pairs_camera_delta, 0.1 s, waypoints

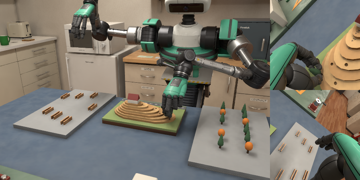R -213 -253 1063, 1 94 35, -36 33 -87, 96, tips 15 -12 123, 21 106 124, 4 106 125, -13 107 122, -28 104 102. L 131 86 887, 0 94 33, 52 -28 81, 8, tips 15 -34 124, 24 -56 125, 6 -59 125, -10 -42 56, -22 -42 51. Base. Camera 453, -2 -94 -35

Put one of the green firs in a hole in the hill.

R: position x=+1 y=+0 z=+0 rotation rx=+0.1 ry=+0.1 rz=-0.3 | L: position x=+0 y=+0 z=+0 grip=+5 thumb thumb_x=+0 thumb_y=+3 thumb_z=+0 index index_x=+0 index_y=-3 index_z=+0 middle middle_x=+0 middle_y=-3 middle_z=+0 ring ring_x=+0 ring_y=-1 ring_z=+0 little little_x=+1 little_y=+1 little_z=+1 | base forward=+0 left=+1 turn_left=+0.0
